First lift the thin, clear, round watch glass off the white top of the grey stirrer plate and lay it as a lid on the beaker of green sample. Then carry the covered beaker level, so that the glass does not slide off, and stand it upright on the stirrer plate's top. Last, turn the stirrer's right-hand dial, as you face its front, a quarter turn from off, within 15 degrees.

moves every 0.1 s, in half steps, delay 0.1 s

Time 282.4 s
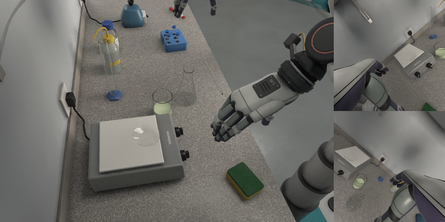C549 R525594434500600500401500484093t515490622i521603619m504605623r487605619l472601598e600590486 L541603330500600500599500516094t515510622i521397619m504395623r487394619l472398598e593573258

hold
R494508483
R480522456
R467536432
R461542419
R460544415 L502498500
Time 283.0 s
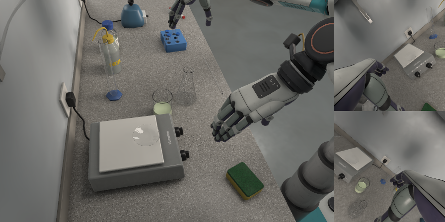C549 R520599424500600500401500484093t515490622i521603619m504605623r487605619l472601598e593594481 L541603330500600500599500516094t515510622i521397619m504395623r487394619l472398598e593573258

R460542413
R460542411
R460542411
R460542413
R460542413
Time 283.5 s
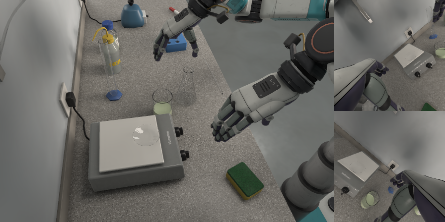C549 R508611399501600500401501484093t515490622i521603619m504605623r487605619l472602598e577603463 L541603330500600500599500516094t515510622i521397619m504395623r487394619l472398598e593573258

R460542413
R458542413
R458542413
R460544413
R460546415
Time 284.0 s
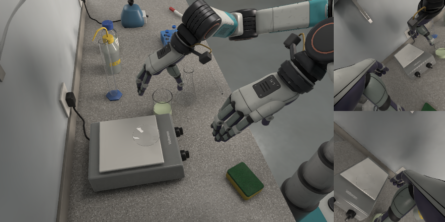C549 R495625373501600500401501484093t515490622i521603619m504605623r487605619l472602598e566609437 L541603330500600500599500516094t515510622i521397619m504395623r487394619l472398598e593573258

R460546415
R466544428
R475542447
R484530470e496500474
hold
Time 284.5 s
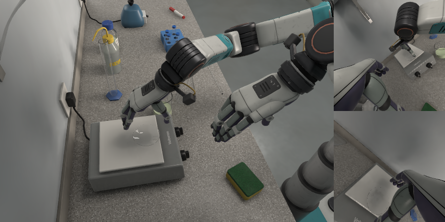C549 R487636356501600500401501484093t515490622i521603619m504605623r487605619l472602598e563610421 L541603330500600500599500516094t515510622i521397619m504395623r487394619l472398598e593573258

hold
R502498502500500500500
hold
hold
hold
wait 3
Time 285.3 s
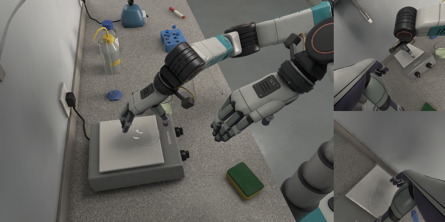C549 R487636356501600500401501484093t515490622i521603619m504605623r487605619l472602598e563610421 L541603330500600500599500516094t515510622i521397619m504395623r487394619l472398598e593573258

R500526502t500502500i500498501m500498500r500498500l500499501
R500552502t500505500i500496501m500495500r500495500l500497502
R502554500
R502538498i500499500m500499500r500496500l500497501
R502520500t500516502i500493502m500496501
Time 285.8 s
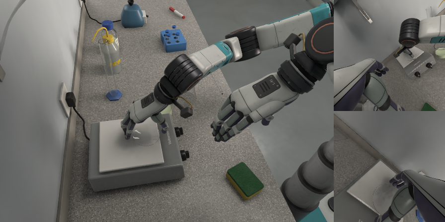C549 R487646356501600500401501484090t515495622i521600620m504601623r488600620l472598600e565614421 L541603330500600500599500516094t515510622i521397619m504395623r487394619l472398598e593573258

Rt500501500i500501500m500498500
Ri500501500l500501500
R500500500i500502500l500500501
Rt500499499i500499500m500499500r500499500l500503499
Rt500504500i500495502m500496500r500496500l501500500
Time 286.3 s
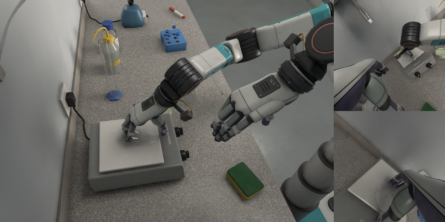C549 R487647356500600500401500484087t515497622i521599621m504599623r488599620l472598600e565615421 L541603330500600500599500516094t515510622i521397619m504395623r487394619l472398598e593573258

Rt500508500i500492502m500493500r500492500l500497501
Rt500505500i500492502m500495500r500496500l500494503
Rt500504500i500497501m500495500r500496500l500492503
Rt500498500i500501500m500495500r500496500l500495502
Rt500499500i500499500m500499500l500499501
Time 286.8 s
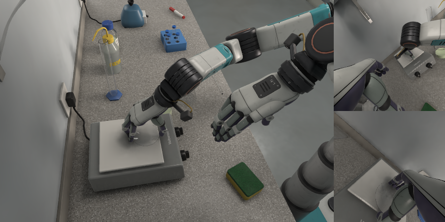C549 R487647356500600500401500484076t515502622i521593622m504593623r488592620l472591603e565615421 L541603330500600500599500516094t515510622i521397619m504395623r487394619l472398598e593573258

Rt500504500i500496501r500496500l500498501
Rt501510500i500494501m500499500r500499500
Rm500498500r500498500l501496501
R502496500t500510500i499493501m500495500r500497500l500496501
R502482500t500508500i499492501l500497501
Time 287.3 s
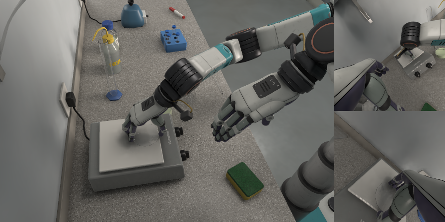C549 R487647356500600500401500484073t515504622i522592622m504592623r488588620l472588604e565615421 L541603330500600500599500516094t515510622i521397619m504395623r487394619l472398598e593573258

R500466500
R500462500t500509500r500499500
R500468500
R500480500
hold
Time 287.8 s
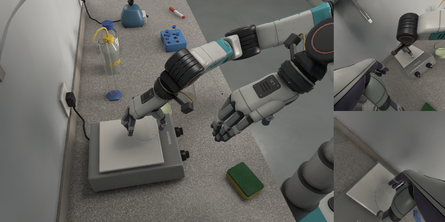C549 R487640356500600500401500484072t515504622i521591622m504591623r488587620l472586605e564612421 L541603330500600500599500516094t515510622i521397619m504395623r487394619l472398598e593573258

hold
hold
R512498529498500500500
R522498560
R528500585498500500500
R529502595496500503500e533512592
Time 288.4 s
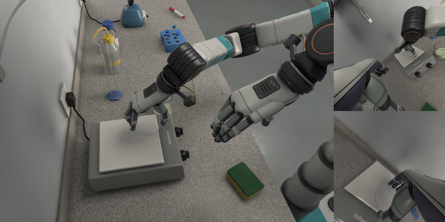C549 R490639364500600499401500484072t515504622i521591622m504591623r488587620l472586605e567614432 L541603330500600500599500516094t515510622i521397619m504395623r487394619l472398598e593573258

R529506597e539508596
R527508597496500501500e543504591
R525510597
R523512594498500500500
R518514576498500500500
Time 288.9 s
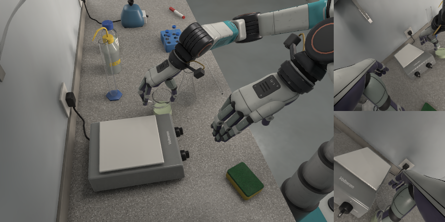C549 R497641391498600496401498484072t515504622i521591622m504591623r488587620l472586605e579615456 L541603330500600500599500516094t515510622i521397619m504395623r487394619l472398598e593573258

R513514555498500500500t499509500i500493501
R508508527
R501502510
R500500500
hold
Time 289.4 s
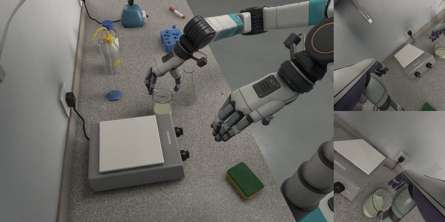C549 R500644401498600495401497484072t514504622i521591622m504591623r488587620l472586605e584615462 L541603330500600500599500516094t515510622i521397619m504395623r487394619l472398598e593573258

hold
hold
R500516500498500500500
R500530498
R500530500498500500500
R500520500
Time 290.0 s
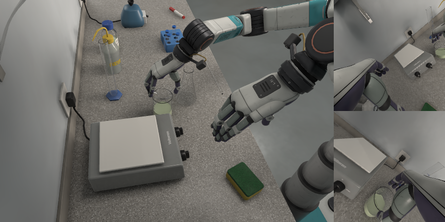C549 R499647400498600494401497484072t514504622i521591623m504591623r488587620l472586605e585617462 L541603330500600500599500516094t515510622i521397619m504395623r487394619l472398598e593573258

R500510500
hold
Rt500509500i499493501m501495500l500499500
Rt500506500l500498501
Rt500504500i500496500m500497500
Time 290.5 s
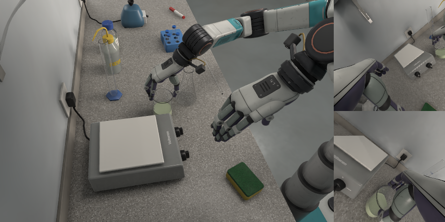C549 R499650400498600494401497484065t514508622i521587623m504588623r488586620l472585605e585618462 L541603330500600500599500516094t515510622i521397619m504395623r487394619l472398598e593573258

Rt500501500i500499500m499500500l500501500
Rt500501500i500501500m499501500
Rt500499500i500502500m500502500r500501500l500502499
Ri500502500m500502500r500502500l500502499
Rt500499500i500502500m500502500l500502499
